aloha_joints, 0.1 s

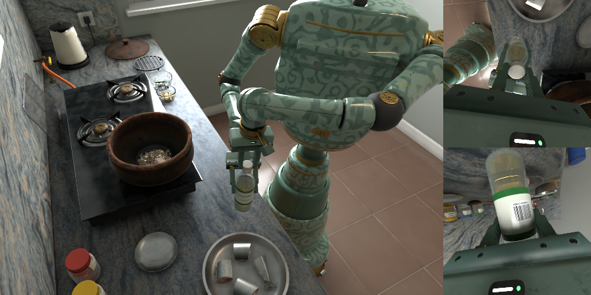R joints -20 29 -17 124 11 -30 24, 393 -184 976, 85 34 -39, -38 93 -1, 59. L joints 84 -22 -88 60 -135 109 74, 389 -184 1090, 1 -2 -100, 47 -88 2, 31. Torso joints 459. Camera 956 -63 1714, -67 -24 -70, -34 94 1
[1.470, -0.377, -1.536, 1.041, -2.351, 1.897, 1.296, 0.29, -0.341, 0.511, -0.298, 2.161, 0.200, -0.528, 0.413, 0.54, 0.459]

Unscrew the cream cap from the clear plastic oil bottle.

[1.442, -0.389, -1.500, 1.020, -2.420, 1.958, 1.729, 0.24, -0.340, 0.510, -0.298, 2.164, 0.197, -0.542, 0.411, 0.49, 0.459]
